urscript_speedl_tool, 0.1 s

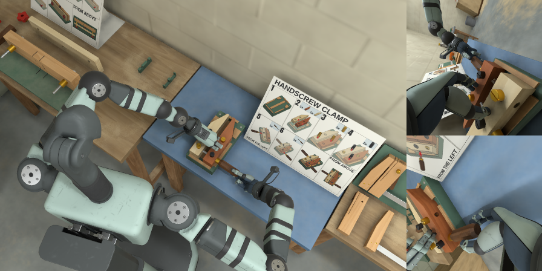R 115 1306 435, -83 1 56, 11 98 16, 36, tips 12 15 104, 21 63 105, 5 64 105, -8 34 53. L 29 1275 540, 24 94 26, -81 4 59, 48, tips 12 -9 105, 20 -69 106, 6 -70 105, -8 -34 55. Base. Camera 2215, 0 91 41, 100 0 0

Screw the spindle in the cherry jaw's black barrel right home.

speedl(in_tool([-0.002, -0.001, 0.008, 0.06, 0.03, -2.05]), a=5) # right
rq_move(139) # right
set_thumb([0.000, 0.000, 0.000]) # right
set_index([-0.010, 0.007, 0.000]) # right
set_middle([0.000, 0.000, 0.000]) # right
set_ring([0.000, 0.000, 0.000]) # right
speedl(in_tool([0.000, 0.000, 0.000, 0.00, 0.00, 0.00]), a=5) # left
rq_move(103) # left
set_thumb([0.000, 0.000, 0.000]) # left
set_index([0.000, 0.000, 0.000]) # left
set_middle([0.000, 0.000, 0.000]) # left
set_ring([0.000, 0.000, 0.000]) # left
set_base([0.000, 0.000, 0.00])
